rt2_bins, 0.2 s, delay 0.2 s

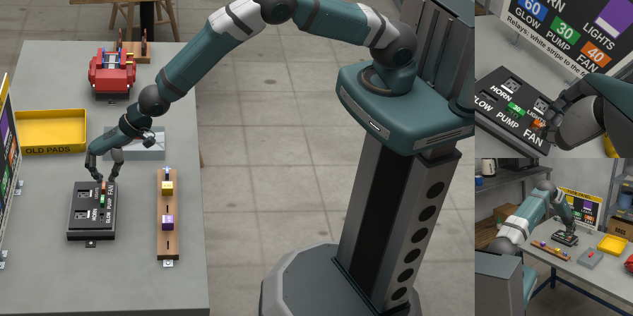R 754 -135 81, 8 12 -99, 92 -39 3, 12, tips 16 33 124, 21 61 126, 5 61 125. Base. Camera 1096 1080 1206, -39 -66 -64, -89 45 7

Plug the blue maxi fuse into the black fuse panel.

0 91 126 126 132 128 119 196 128 128 128 128 128 128 128 128 128 128 128 128
